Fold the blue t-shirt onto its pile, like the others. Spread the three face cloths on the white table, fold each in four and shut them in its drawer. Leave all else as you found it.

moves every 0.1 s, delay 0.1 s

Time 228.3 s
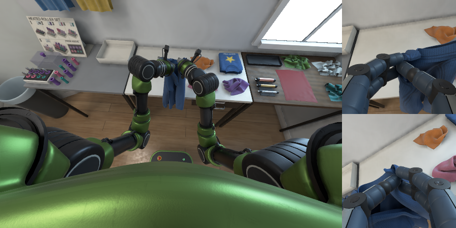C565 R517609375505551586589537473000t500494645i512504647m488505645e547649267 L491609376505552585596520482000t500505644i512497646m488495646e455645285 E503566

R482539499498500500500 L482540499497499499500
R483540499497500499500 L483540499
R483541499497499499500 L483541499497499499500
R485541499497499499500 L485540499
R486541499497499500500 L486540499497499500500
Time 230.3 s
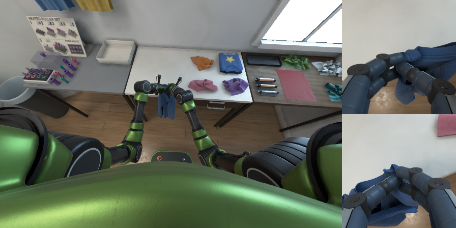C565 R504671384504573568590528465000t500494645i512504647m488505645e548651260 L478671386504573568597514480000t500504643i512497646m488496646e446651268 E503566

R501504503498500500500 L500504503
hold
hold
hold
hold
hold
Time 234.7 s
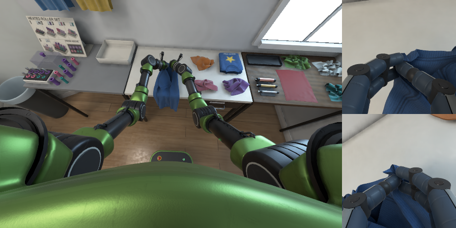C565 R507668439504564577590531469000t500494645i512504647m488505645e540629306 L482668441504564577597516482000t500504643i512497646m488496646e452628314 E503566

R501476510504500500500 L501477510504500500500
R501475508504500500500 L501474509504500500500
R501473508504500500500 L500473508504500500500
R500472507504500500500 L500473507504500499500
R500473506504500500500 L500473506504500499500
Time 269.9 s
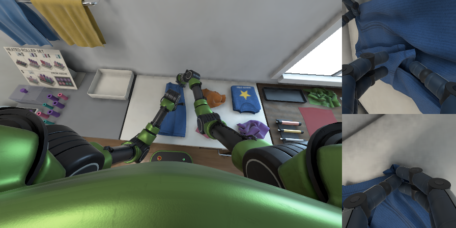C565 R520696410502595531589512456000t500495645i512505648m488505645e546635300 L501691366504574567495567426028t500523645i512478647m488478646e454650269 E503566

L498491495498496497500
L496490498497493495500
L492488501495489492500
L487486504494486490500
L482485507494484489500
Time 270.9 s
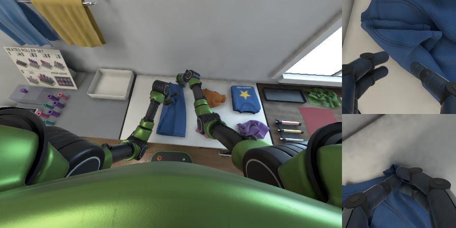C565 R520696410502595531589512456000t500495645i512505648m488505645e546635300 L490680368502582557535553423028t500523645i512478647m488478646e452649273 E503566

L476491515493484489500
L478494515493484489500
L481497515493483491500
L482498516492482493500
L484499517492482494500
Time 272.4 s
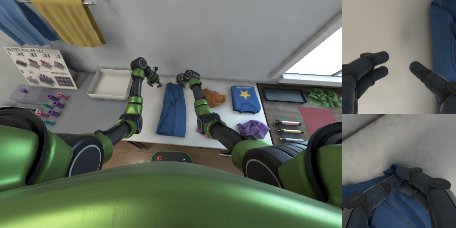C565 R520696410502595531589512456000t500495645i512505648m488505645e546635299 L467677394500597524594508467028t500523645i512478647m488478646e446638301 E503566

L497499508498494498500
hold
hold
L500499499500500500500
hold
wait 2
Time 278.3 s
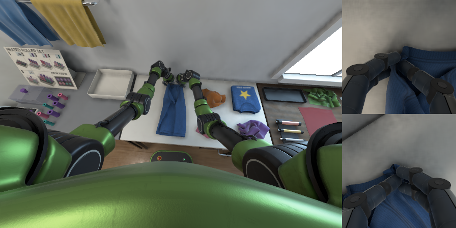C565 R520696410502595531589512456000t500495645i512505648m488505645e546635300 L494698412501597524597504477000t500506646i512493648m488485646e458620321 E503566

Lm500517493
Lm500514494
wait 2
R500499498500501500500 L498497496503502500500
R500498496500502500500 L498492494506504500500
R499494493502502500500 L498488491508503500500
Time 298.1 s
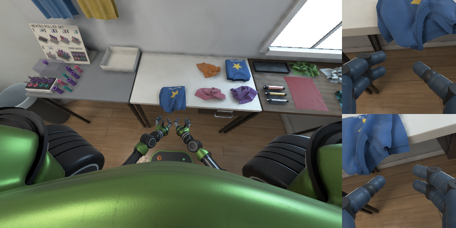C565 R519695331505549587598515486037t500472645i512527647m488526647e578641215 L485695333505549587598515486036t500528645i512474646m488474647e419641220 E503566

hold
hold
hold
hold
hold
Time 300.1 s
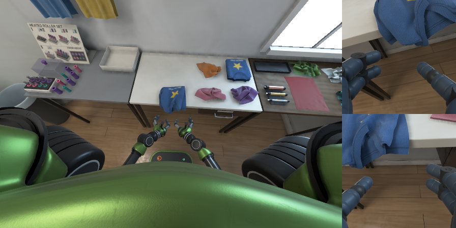C565 R522697329501547588600495501074t500454646i512545647m488546647e573640207 L481697331508547588592532475049t500534645i512467646m488467647e423640213 E503566

R506503500501487484500 L492503501504510513500
R506503500501487483500 L493503501503510513500
R505503500502487483500 L494503501503510513500
R504503500502488483500 L495503501504510513500
R503504500502488483500 L496503501504510513500
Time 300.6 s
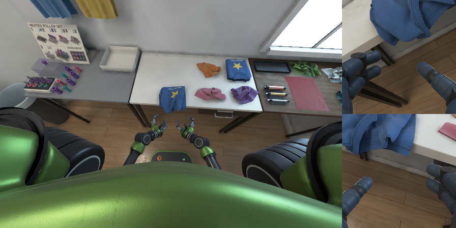C565 R524698329495545589593469520074t500454646i512545647m488546647e567640204 L478698332513543589578550464049t500534645i512467646m488467647e427640211 E503566

R503504500502488483500 L497503501504510513500
R503504500502488483500 L497504502504510513500
R502504500502488483500 L498504502504510513500
R501504501502488483500 L499504502504510513500
R500504503503488484500 L500503502504509513500
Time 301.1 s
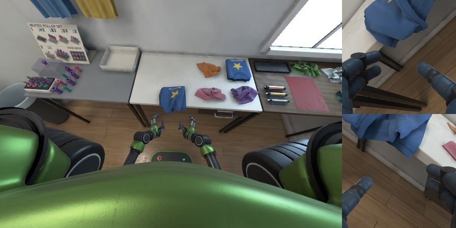C565 R525700329490543589576445535074t500454646i512545647m488546647e564641205 L477700332519541589559568457049t500534645i512467646m488467647e430641211 E503566

R500504505504488484500 L500503504505509513500
R499504507504488483500 L501504505505509513500
R499505509504488483500 L502504506505510513500
R498505511505488483500 L503504507504510513500
R498506513505488484500 L504504509504509513500
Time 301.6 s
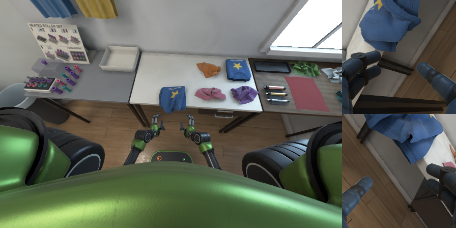C565 R525702331483542589551426544074t500454646i512545647m488546647e564643209 L477702334525538589537581455049t500534645i512467646m488467647e430642214 E503566

R497505514505488484500 L505504510505509513500
R496505516504488483500 L505504510505509514500
R496506516504488483500 L506504510505509513500
R495505517504488484500 L507503511505509513500
R495506517504489485500 L507504511504509512500
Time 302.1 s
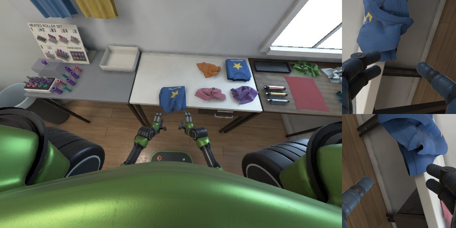C565 R523704338477540589520413545074t500454646i512545647m488546647e563646216 L479703338530537588512590458049t500534645i512467646m488467647e430645219 E503566

R495505516504490486500 L507503510504508511500
R496505514503491488500 L506503509503507510500
R496503512503493490500 L505502508503505508500
R497502510502494492500 L505502506503505507500
R497502508502495493500 L504502504502504505500
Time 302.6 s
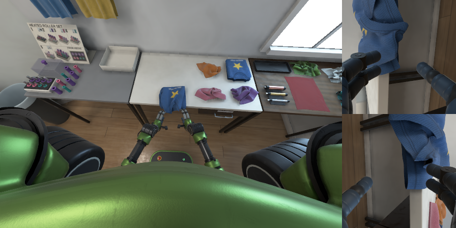C565 R521707345471540587495409541074t500454646i512545647m488546647e561648223 L482705343534537586492593463049t500534645i512467646m488467647e431647225 E503566

R498502506501497495500 L503501503501503504500
R499501503501498497500
hold
hold
hold
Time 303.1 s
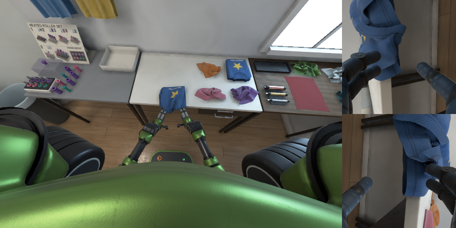C565 R520708347469541586486409538074t500454646i512545647m488546647e561649226 L484706344536538585485593465049t500534645i512467646m488467647e431647227 E503566

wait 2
R499499502 L501500502
R498499506 L502499504
R496498511 L503499508
R495497515 L504500510
R494497517 L505500512
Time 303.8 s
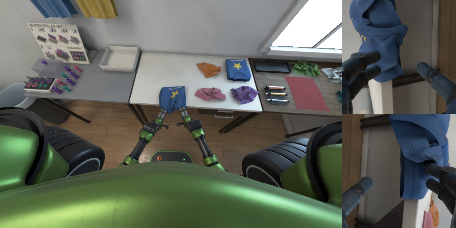C565 R519707350469541586486409538074t500454646i512545647m488546647e560650228 L484706346536538585485593465049t500534645i512467646m488467647e432648228 E503566

R494497517 L505499512
R494497518 L505499511
R495497517 L505499511
R495497517 L505499512
R495497517 L505500511
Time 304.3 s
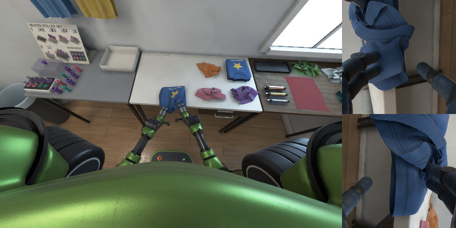C565 R517706358469541586486409538075t500454646i512545647m488546647e558651235 L487706352536538585485593465049t500534645i512467646m488467647e434649233 E503566

R495498514 L504500509
R496498510 L503500506
R498498505
L501499501
R500499500
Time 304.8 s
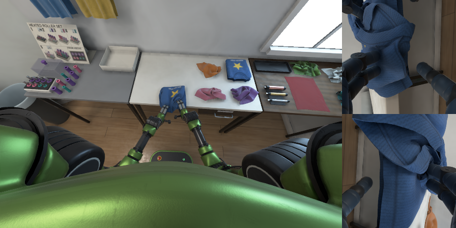C565 R515705363469541586486409538075t500454646i512545647m488546647e556652241 L488706355536538585485593465049t500534645i512467646m488468647e436650237 E503566

hold
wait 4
R501499497 L499498499t500496500i500504500m500505499
R502499495 L499497499i500505500
R503499492 L499497499t500496500i500505500m500505500
R504499489 L499497499t500496500i500505500m500504500
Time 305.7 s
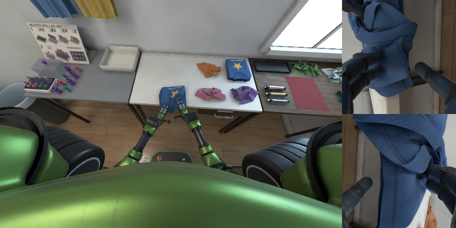C565 R516705362469541586486409538075t500454646i512545647m488546647e556652240 L488705355536538585485592465042t500530645i512470647m488471646e436650237 E503566

R505499486 L499497499t500496500i500505500m500504500
R505498483 L500496499t500496500i500505500m500505500
R505498483 Lt500496500i500505500
R506497482 L500497499t500496500i500505500m500504500
R506496482 L500497499t500496500i500505500m500505500
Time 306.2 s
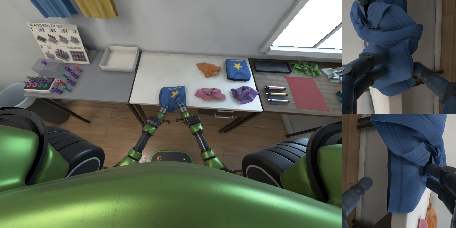C565 R518705356469541586486409539075t500454646i512545647m488546647e558651235 L488704355536538585485592465030t500525645i512477647m488477646e436650236 E503566

R507495481 L500497499t500496500i500505500
R507494481 L500497499t500496500i500505500m500504500
R507492481 L500497499t500496500i500505500m500505500
R505490484 L500497499t500496500i500505500
R504489488 L500497499t500496500i500505500m500505500
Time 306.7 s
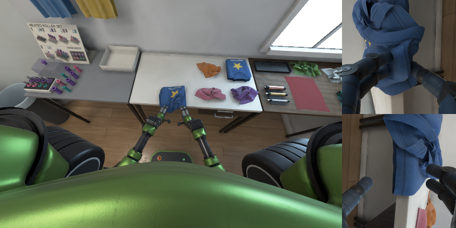C565 R521702348469541586486409539075t500454646i512545647m488546647e560649226 L488703355536538585485593465018t500519645i512485647m488483646e436650236 E503566

R503488493 L499497499t500496500i500505500m500505500
R503486496 Lt500496500i500505500m500505500
R502484498 L499500498t500496500i500505500m500505500
R501483498 L500502498t500496500i500505500m500505500
R501483499 Lt500496500i500506500m500505500
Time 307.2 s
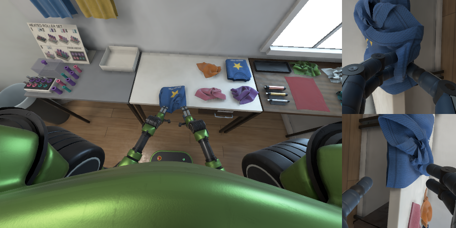C565 R522696345469541586486409539075t500454646i512545647m488546647e561648222 L488703355536538585485593465005t500513645i512491647m488490647e436650236 E503566

R500484499 Lt500496501i500506500m500505500
R500487499 Lt500496500i500506499m500506499
R500491499 Lt500494500i500506499m500506499
R500495500 Lt500497499m500507499
R500497500 Lt500492497i500507497m500506497
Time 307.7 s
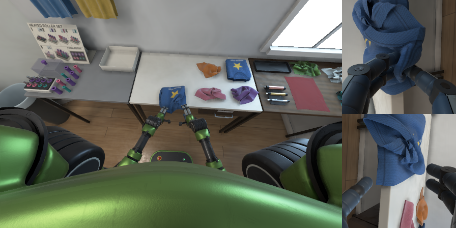C565 R522691345469541586486409539075t500454646i512545647m488546647e561648221 L488703355536538585485593465000t500511647i512495648m488493648e436650236 E503566

Lt500482491i500515493m500514493
Lt500474485i500521488m500521489
Lt500472484i500523487m500522488
Lt500473484
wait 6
R499501501t500507500i500494500m500494500
R498502504t500512500i500488500m500489500
R496503508t500512500m500488500
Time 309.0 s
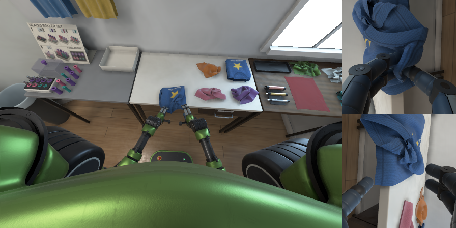C565 R522690346469541586486409538068t500457646i512543647m488543647e561648222 L488703355536538585485593465000t500509646i512496648m488495647e436650236 E503566

R494504511t500511500i500488500m500488500
R493505514t500504499i500497499m500497499
R492504516t500512497i500490498m500491498
R493503516t500502500i500498500m500498500
R493502516t500509498i500492499m500492499
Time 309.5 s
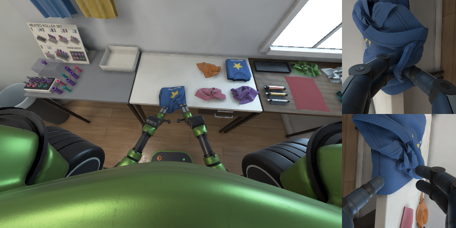C565 R519692352469541586486409538039t500473644i512528646m488529646e560650227 L488703355536538585485593465000t500509646i512496648m488495647e436650236 E503566

R493502516t500497502i500500501m500500501
R493501517t500497501
R493500517m500502501
R493500517
R494499516
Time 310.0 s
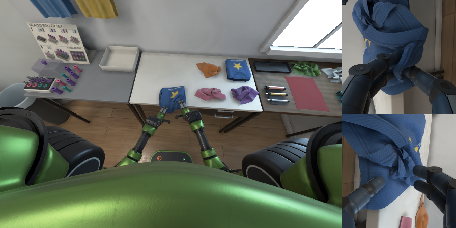C565 R516693359469541586486409538039t500471645i512527647m488528647e558651235 L488703355536538585485593465000t500509646i512496648m488495647e436650236 E503566

R495499515
R496499512
R497500509
hold
R499501502
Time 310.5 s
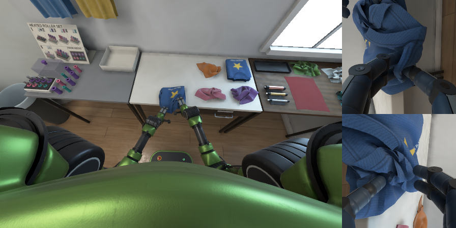C565 R514693366469541586486409538038t500473645i512527647m488528647e556652242 L488703355536538585485593465000t500509646i512496648m488495647e436650236 E503566

Rt500497501
hold
Rt500496501
hold
Rt500495501
Rt500503501i500495500m500494500
R500501500t500504501
R501501500t500505500i500495500m500494500
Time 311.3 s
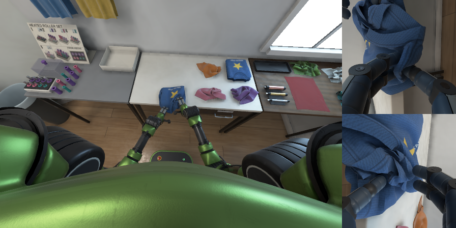C565 R514693366469541586486409539034t500474646i512525647m488526647e555652243 L488703355536538585485593465000t500509646i512496648m488495647e436650236 E503566

Rt500506500i500494500m500494500
R501500498t500506500i500495500m500494500
R501501497t500505500i500494500m500494500
Rt500506500i500494500m500494500
R500501498t500506500i500494500m500494500
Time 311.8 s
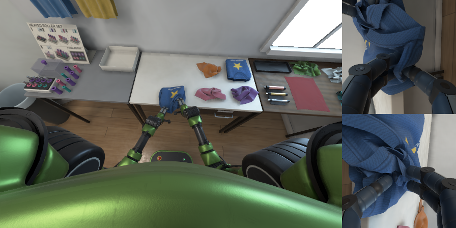C565 R515694365469541586486409539017t500483646i512517647m488517647e555652242 L488703355536538585485593465000t500509646i512496648m488495647e436650236 E503566

R500501498t500506500i500494500m500494500
R501502497t500506500i500494500m500494500
Rt500506500i500494500m500494500
R501501498t500506500i500494500m500494500
R500501498t500506499i500493499m500493499
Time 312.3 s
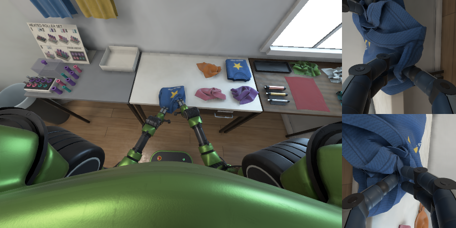C565 R515695365469541586486409538002t500491646i512510648m488509647e556652242 L488703355536538585485593465000t500509646i512496648m488495647e436650236 E503566

R500502498t500507499i500492499m500493499
R500502498t500503499i500491499m500493499
Rt500510495i500491496m500493497
Rt500521489i500483491m500485492
Rt500529483i500477487m500479488
Rt500529483i500477488m500478488
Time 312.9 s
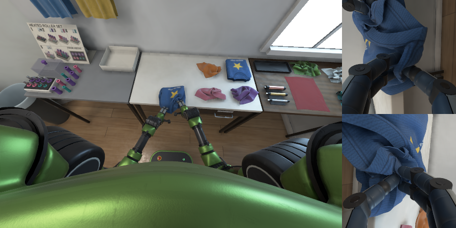C565 R515695364469541586486409539000t500493646i512506648m488504647e556652241 L488703355536538585485593465000t500509646i512496648m488495647e436650236 E503566

hold
hold
hold
hold
R500499499
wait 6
R501497499 L499496500
R501495499 L499493502
R501492500 L499489504
R501489501 L499486507
R502486503 L499481510
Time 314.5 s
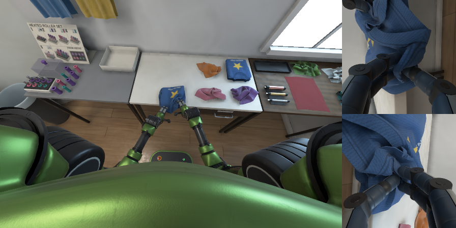C565 R515694364469541586486409539000t500493646i512506648m488504647e556652241 L487701355536538585485592465000t500509646i512496648m488495647e436650236 E503566

R503483505 L498477512
R503481506 L498474514
R503479507 L498472516
R502478508 L498472518
R503478510 L498472520
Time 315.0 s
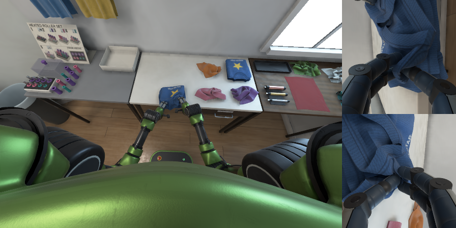C565 R516687367469541586486409538000t500493646i512506648m488504647e555652243 L487691361536538585485592465000t500509646i512496648m488495647e438651239 E503566

R503477512499500500500 L498472521499500501500
R503476514498500499500 L499471522498500501500
R503475517498500499500 L498471523497500501500
R503475519498500499500 L499471524496500501500
R503476521498500499500 L499471525496500501500
